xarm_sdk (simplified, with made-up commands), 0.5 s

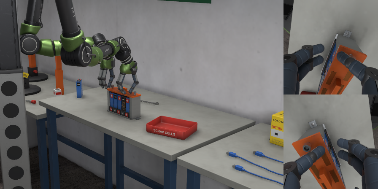R 439 119 150, -8 -1 -100, -98 -17 8, 21, tips 0 -19 146, 12 19 147, -12 19 147. L 370 261 148, -7 -6 -100, 77 64 -9, 22, tips 0 19 145, 12 -20 147, -12 -20 147. Base. Camera -117 -1840 708, 30 92 -27, 95 -31 0
right.set_servo_cartesian([439.2, 119.4, 149.9, 175.2, 0.0, -80.2])
right.set_gripper_position(143)
right.move_thumb(0.0, -18.9, 145.5)
right.move_index(11.5, 19.4, 146.8)
right.move_middle(-11.5, 19.4, 146.8)
left.set_servo_cartesian([369.9, 260.9, 148.3, -175.0, 0.2, 129.8])
left.set_gripper_position(147)
left.move_thumb(0.0, 19.2, 145.1)
left.move_index(11.5, -19.7, 146.7)
left.move_middle(-11.5, -19.7, 146.7)
base.move(0.0, 0.0, 0.0)

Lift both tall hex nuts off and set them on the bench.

right.set_servo_cartesian([480.0, 105.4, 147.3, 177.1, 0.2, -80.3])
right.set_gripper_position(149)
right.move_thumb(0.0, -19.6, 145.7)
right.move_index(11.5, 19.2, 146.9)
right.move_middle(-11.5, 19.2, 146.9)
left.set_servo_cartesian([411.7, 267.3, 147.0, -177.5, 0.1, 129.6])
left.set_gripper_position(149)
left.move_thumb(0.0, 20.2, 145.1)
left.move_index(11.5, -19.5, 146.3)
left.move_middle(-11.5, -19.5, 146.3)
base.move(-0.2, -0.3, 0.0)
